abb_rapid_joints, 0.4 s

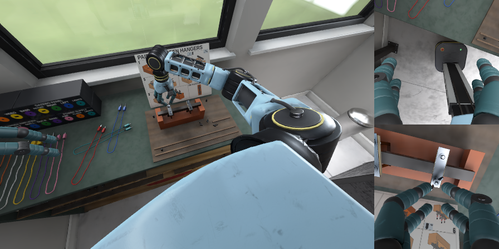R joints 59 38 -57 87 65 -100 -45, 527 -217 149, 0 0 -100, 10 99 0, 13, tips 18 -15 131, 19 15 131, -19 15 131, -19 -15 131. L joints 134 58 -105 121 -59 98 -28, 361 199 379, 0 0 -100, 0 -100 0, 112, tips 19 66 131, 19 -66 131, -19 -66 131, -19 66 131. Torso joints 745. Base. Head -36 58. Camera 109 -40 630, 42 -31 -85, -59 -81 0
T_ROB_R: MoveAbsJ [59.0,38.1,-56.7,86.7,64.9,-100.5,-44.9], vmax, fine, tool0;
T_ROB_R: g_MoveTo 13.4;
T_ROB_R: Set_thumb [18.4,-14.7,131.5];
T_ROB_R: Set_index [18.6,14.9,131.1];
T_ROB_R: Set_middle [-18.6,15.0,130.9];
T_ROB_R: Set_ring [-18.6,-14.9,130.9];
T_ROB_L: MoveAbsJ [133.9,57.7,-105.0,121.1,-58.8,97.6,-27.6], vmax, fine, tool0;
T_ROB_L: g_MoveTo 111.7;
T_ROB_L: Set_thumb [18.5,66.1,131.0];
T_ROB_L: Set_index [18.6,-66.1,131.1];
T_ROB_L: Set_middle [-18.6,-66.1,131.1];
T_ROB_L: Set_ring [-18.6,66.1,131.0];
Set_torso [744.8];
Set_base [0.0,0.0,0.0];
Set_head [-36.2,58.4];

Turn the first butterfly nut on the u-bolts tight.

T_ROB_R: MoveAbsJ [62.6,39.2,-63.5,89.5,68.7,-97.7,-107.3], vmax, fine, tool0;
T_ROB_R: g_MoveTo 13.5;
T_ROB_R: Set_thumb [18.5,-14.5,130.8];
T_ROB_R: Set_index [18.6,15.2,131.2];
T_ROB_R: Set_middle [-18.6,15.2,130.7];
T_ROB_R: Set_ring [-18.6,-15.0,130.9];
T_ROB_L: MoveAbsJ [134.0,57.7,-105.0,121.0,-58.8,97.7,-27.6], vmax, fine, tool0;
